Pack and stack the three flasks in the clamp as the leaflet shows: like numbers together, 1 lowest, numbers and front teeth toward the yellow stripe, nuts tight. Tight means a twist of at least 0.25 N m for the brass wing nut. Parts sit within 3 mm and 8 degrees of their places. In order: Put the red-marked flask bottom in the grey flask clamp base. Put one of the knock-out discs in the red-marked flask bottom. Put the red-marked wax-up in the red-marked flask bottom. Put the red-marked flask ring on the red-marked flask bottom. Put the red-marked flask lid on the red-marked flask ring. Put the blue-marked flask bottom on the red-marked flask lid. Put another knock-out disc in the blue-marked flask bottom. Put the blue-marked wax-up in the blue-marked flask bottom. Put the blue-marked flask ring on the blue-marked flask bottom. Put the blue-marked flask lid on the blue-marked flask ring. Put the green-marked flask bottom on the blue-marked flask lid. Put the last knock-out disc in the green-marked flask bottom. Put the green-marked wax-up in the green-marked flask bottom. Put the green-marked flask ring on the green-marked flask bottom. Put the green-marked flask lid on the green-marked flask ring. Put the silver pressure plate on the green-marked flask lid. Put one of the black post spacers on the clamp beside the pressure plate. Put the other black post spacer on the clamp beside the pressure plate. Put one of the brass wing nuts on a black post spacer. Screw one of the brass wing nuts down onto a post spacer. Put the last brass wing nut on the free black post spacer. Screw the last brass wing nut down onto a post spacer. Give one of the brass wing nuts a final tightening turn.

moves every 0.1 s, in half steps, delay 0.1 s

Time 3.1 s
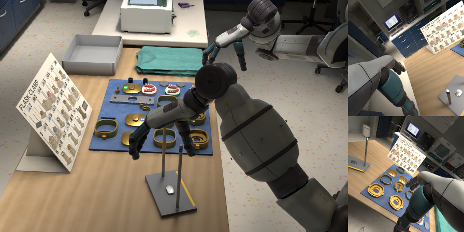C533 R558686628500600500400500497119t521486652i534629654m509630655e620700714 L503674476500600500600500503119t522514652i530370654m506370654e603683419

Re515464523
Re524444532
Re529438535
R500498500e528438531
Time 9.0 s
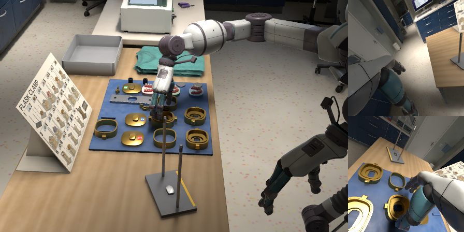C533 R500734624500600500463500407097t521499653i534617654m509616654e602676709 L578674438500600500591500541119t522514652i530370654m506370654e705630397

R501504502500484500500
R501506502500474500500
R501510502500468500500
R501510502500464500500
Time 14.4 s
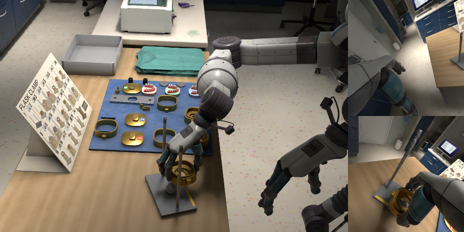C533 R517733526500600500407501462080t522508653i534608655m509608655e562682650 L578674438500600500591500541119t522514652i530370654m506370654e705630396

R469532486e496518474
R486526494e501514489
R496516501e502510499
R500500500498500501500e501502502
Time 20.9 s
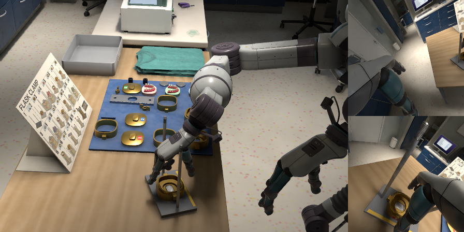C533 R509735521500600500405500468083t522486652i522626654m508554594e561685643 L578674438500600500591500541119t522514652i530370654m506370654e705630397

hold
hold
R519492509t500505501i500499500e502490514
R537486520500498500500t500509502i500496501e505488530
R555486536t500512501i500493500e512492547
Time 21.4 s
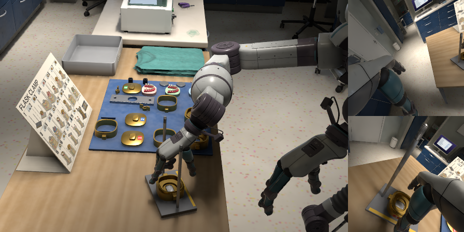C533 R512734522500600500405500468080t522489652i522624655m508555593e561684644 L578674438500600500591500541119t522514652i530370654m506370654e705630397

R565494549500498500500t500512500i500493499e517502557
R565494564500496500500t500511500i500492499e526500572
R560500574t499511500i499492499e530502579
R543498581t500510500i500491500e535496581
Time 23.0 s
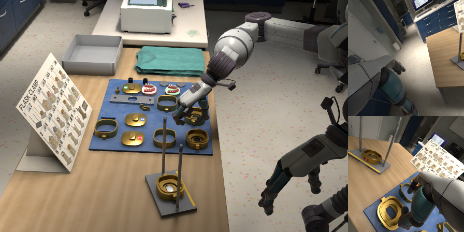C533 R527732598500600500406500466029t524524633i525593635m508555593e602675709 L578674438500600500591500541119t522514652i530370654m506370654e706630397

R495498616t500500501e583478553
R495500614e581476549
R495500614
R493498615500502500500
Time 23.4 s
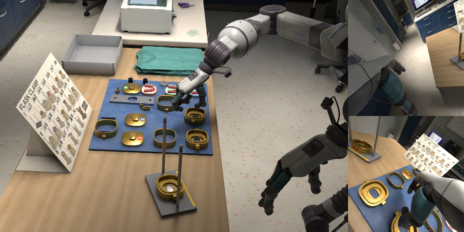C533 R526731624500600500406500466029t524524634i525593635m508555593e623670723 L578674438500600500591500541119t522514652i530370654m506370654e706630397

R493498615
R493498615
R493498615
R495496614
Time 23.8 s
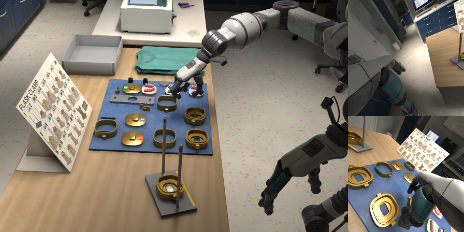C533 R524731648500600500406500466029t524524634i525593635m508555593e637666729 L578674438500600500591500541119t522514652i530370654m506370654e706630397

R495496614
R495496614
R495500614
R493502615
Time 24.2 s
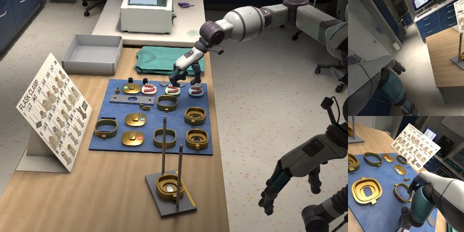C533 R523730668500600500406500466029t524524634i525593635m508555593e646664732 L578674438500600500591500541119t522514652i530370654m506370654e706630397

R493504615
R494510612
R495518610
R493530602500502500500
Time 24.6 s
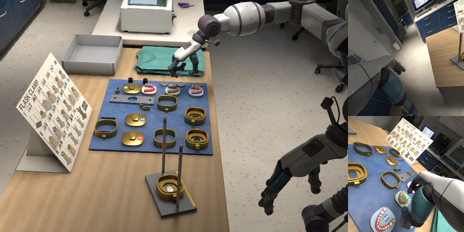C533 R521732694500600499406500466029t524524634i525593635m508555593e654662734 L578674438500600500591500541119t522514652i530370654m506370654e706630397

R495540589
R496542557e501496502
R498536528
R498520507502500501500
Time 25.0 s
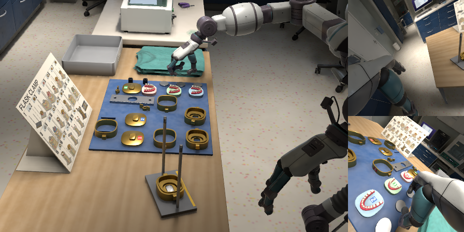C533 R520740707500600499406500467029t524524634i525593635m508555593e654662734 L578674438500600500591500541119t522514652i530370654m506370654e706630397

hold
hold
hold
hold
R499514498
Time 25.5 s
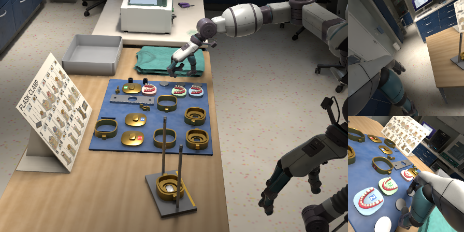C533 R521741707500600500406500467029t524524634i525593635m508555593e654662734 L578674438500600500591500541119t522514652i530370654m506370654e705630397

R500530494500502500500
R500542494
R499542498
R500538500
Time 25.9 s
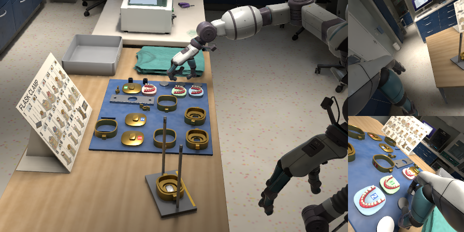C533 R521747707500600500405500468029t524524634i525593635m508555593e652664733 L578674438500600500591500541119t522514652i530370654m506370654e705630397

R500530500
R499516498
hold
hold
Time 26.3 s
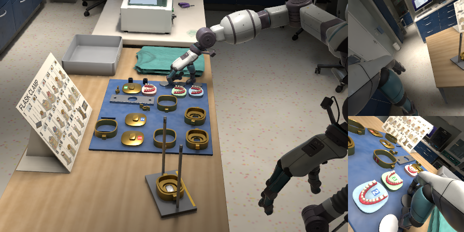C533 R521752707500600500405500468029t524524634i525593635m508555593e651665733 L578674438500600500591500541119t522514652i530370654m506370654e705630397

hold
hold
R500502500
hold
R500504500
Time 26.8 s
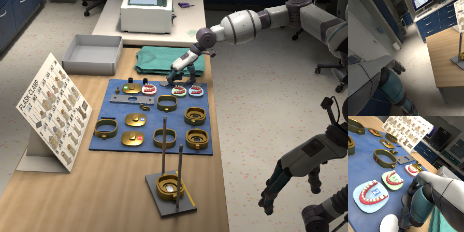C533 R521753706500600500405500468029t524524634i525593635m508555593e651665733 L578674438500600500591500541119t522514652i530370654m506370654e705630397

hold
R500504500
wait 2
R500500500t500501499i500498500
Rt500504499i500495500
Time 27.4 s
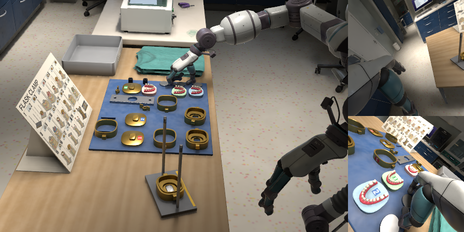C533 R521753706500600500405500468029t524524634i525592635m508555593e651665733 L578674438500600500591500541119t522514652i530370654m506370654e705630397

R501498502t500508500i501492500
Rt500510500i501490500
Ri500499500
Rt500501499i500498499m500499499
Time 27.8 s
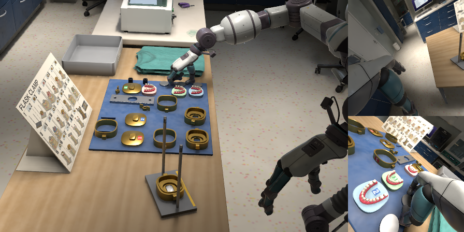C533 R521752707500600500405500468021t524529634i525587636m508555593e651665733 L578674438500600500591500541119t522514652i530370654m506370654e705630397

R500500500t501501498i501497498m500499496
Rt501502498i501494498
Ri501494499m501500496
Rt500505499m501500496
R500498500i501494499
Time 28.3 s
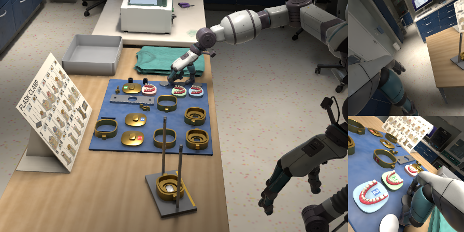C533 R521752707500600500405500468020t524529633i525586635m508554589e652665733 L578674438500600500591500541119t522514652i530370654m506370654e705630397

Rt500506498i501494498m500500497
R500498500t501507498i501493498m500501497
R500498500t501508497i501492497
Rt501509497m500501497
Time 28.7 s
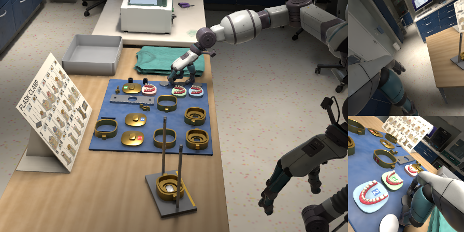C533 R521752707500600500405500468020t524529634i526586635m509554585e652665733 L578674438500600500591500541119t522514652i530370654m506370654e705630397

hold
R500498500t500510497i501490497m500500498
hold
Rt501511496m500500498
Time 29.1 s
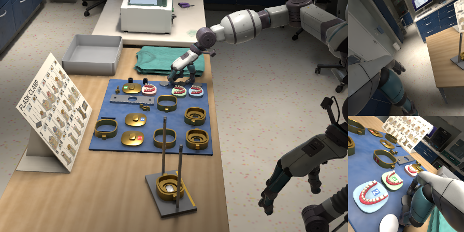C533 R521752707500600500405500468021t524529634i525586635m509555582e652665733 L578674438500600500591500541119t522514652i530370654m506370654e705630397

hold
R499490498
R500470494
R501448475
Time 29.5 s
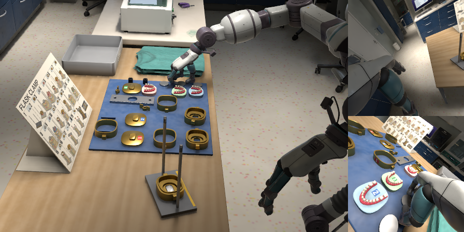C533 R521751706500600500405500468021t525529634i525586636m509555580e652664733 L578674438500600500591500541119t522514652i530370654m506370654e705630397

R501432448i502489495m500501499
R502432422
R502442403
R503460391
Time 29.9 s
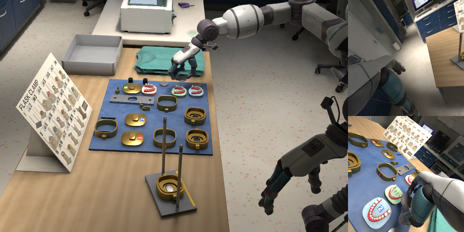C533 R521737692500600500405500468021t525529634i525586636m509556579e653663733 L578674438500600500591500541119t522514652i530370654m506370654e705630396

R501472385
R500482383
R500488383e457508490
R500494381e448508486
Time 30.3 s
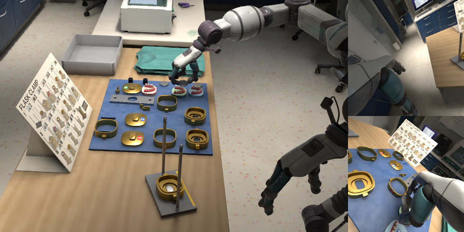C533 R522732671500600500405500468021t525529634i525586636m509556579e648664732 L578674438500600500591500541119t522514652i530370654m506370654e705630396

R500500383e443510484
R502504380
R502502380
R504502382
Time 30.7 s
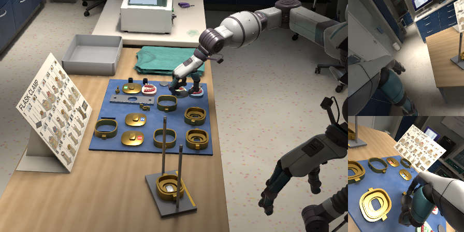C533 R522732647500600500405500468021t525529634i525586636m509556579e637666729 L578674438500600500591500541119t522514652i530370654m506370654e705630396

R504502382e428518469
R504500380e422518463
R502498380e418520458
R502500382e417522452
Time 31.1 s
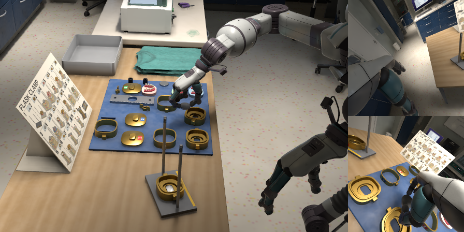C533 R523732623500600500405500468021t525529634i525586636m509556579e622670723 L578674438500600500591500541119t522514652i530370654m506370654e705630396

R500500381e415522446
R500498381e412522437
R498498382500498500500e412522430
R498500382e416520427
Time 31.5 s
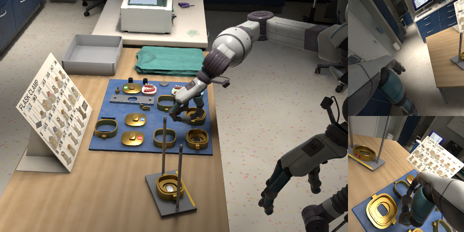C533 R523732599500600500405500468021t525529634i525586636m509556579e605675712 L578674438500600500591500541119t522514652i530370654m506370654e705630396

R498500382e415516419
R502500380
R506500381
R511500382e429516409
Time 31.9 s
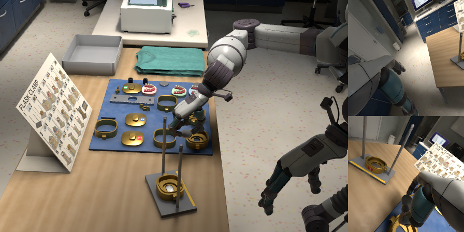C533 R523733571500600500406500467021t525529634i525586636m509556579e584680691 L578674438500600500591500541119t522514652i530370654m506370654e705630396

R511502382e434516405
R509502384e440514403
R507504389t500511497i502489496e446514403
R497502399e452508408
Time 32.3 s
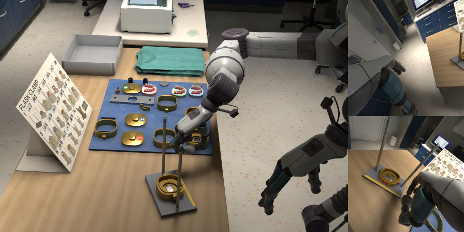C533 R525733548500600500406500467021t525529634i525586636m509556579e571683671 L578674438500600500591500541119t522514652i530370654m506370654e705630396

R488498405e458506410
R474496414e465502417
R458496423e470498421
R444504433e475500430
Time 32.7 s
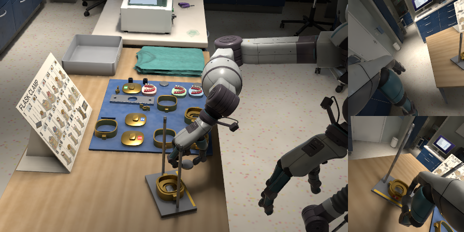C533 R520733530500600501406501467021t524529634i526585636m509556579e563683653 L578674438500600500591500541119t522514652i530370654m506370654e705630396

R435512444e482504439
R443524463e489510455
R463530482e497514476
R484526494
